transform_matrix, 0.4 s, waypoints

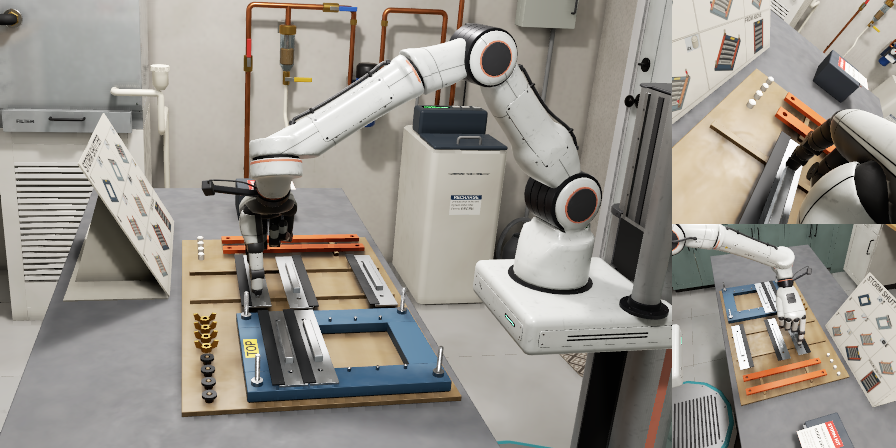R 670 -23 46, 0 0 -100, 0 -100 0, 82, tips 22 -4 177, 21 135 178, 9 63 90, -14 59 81, -31 59 73. Base. Camera 796 1361 645, -19 -92 -34, -98 18 5
matrix: 1.000 -0.005 -0.001 0.670 -0.005 -1.000 0.002 -0.023 -0.001 -0.002 -1.000 0.046; gripper: 0.082; thumb: 0.022 -0.004 0.177; index: 0.021 0.135 0.178; middle: 0.009 0.063 0.090; ring: -0.014 0.059 0.081; little: -0.031 0.059 0.073
base: 0.000 0.000 0.000

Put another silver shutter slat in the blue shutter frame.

matrix: 1.000 -0.005 0.006 0.621 -0.005 -1.000 0.002 0.023 0.006 -0.003 -1.000 0.078; gripper: 0.067; thumb: 0.021 0.017 0.179; index: 0.022 0.115 0.181; middle: 0.009 0.063 0.089; ring: -0.015 0.061 0.079; little: -0.030 0.059 0.073
base: 0.001 -0.001 0.000
